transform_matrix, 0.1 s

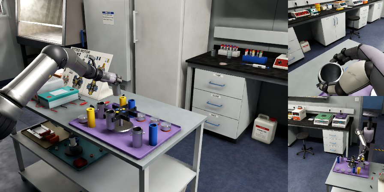R 713 -27 197, 72 34 -60, 43 -90 0, 37, tips 12 12 104, 20 61 105, 5 63 106, -8 36 47. Base. Camera -168 -946 627, 72 59 -38, 63 -77 0
matrix: 0.540 0.431 0.723 0.713 0.260 -0.902 0.344 -0.027 0.801 0.003 -0.599 0.197; gripper: 0.037; thumb: 0.012 0.012 0.104; index: 0.020 0.061 0.105; middle: 0.005 0.063 0.106; ring: -0.008 0.036 0.047
base: 0.000 0.000 0.000

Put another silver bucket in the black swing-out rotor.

matrix: 0.485 0.592 0.644 0.695 0.354 -0.806 0.475 -0.094 0.800 -0.003 -0.600 0.205; gripper: 0.023; thumb: 0.015 0.038 0.098; index: 0.018 0.049 0.103; middle: 0.005 0.049 0.101; ring: -0.008 0.035 0.047
